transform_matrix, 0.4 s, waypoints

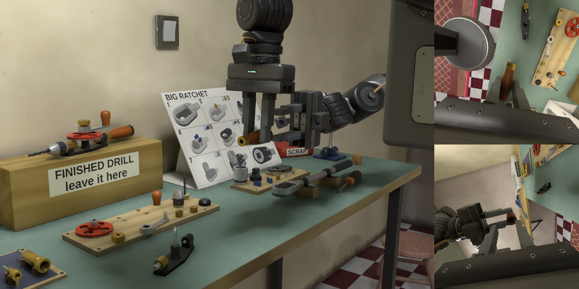R 432 -78 897, 0 100 0, 0 0 -100, 38. L 430 -6 889, -1 8 -100, 100 1 -1, 24. Camera -28 627 1033, 64 -74 -20, -76 -65 0
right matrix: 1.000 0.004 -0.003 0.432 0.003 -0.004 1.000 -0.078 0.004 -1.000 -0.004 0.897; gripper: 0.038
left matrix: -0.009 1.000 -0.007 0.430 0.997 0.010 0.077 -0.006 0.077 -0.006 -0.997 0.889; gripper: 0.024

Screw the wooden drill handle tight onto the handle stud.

right matrix: 1.000 0.004 -0.003 0.432 0.003 -0.005 1.000 -0.077 0.004 -1.000 -0.005 0.897
left matrix: -0.005 1.000 -0.009 0.432 0.997 0.006 0.080 -0.024 0.080 -0.009 -0.997 0.901; gripper: 0.015
